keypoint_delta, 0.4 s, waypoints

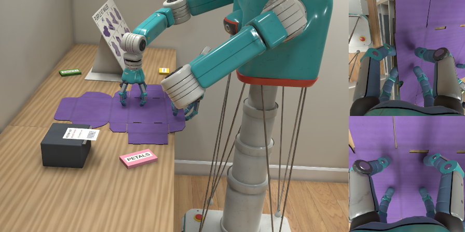R -118 618 1354, 0 100 0, 76 0 -65, 72, tips 0 -43 123, 44 0 123, 0 43 123, -44 0 123. L 55 612 1253, -41 91 -3, -59 -29 -75, 41, tips 0 26 123, 29 0 124, 0 -28 124, -26 0 123. Base. Camera 1433, 3 45 89, 100 -6 0

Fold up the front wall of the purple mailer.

R502509500493499506500501500t500500500i497500501m500500501r499500500 L458456498520512503517503497t500500501i496500498m500503498r500500500 B500500500
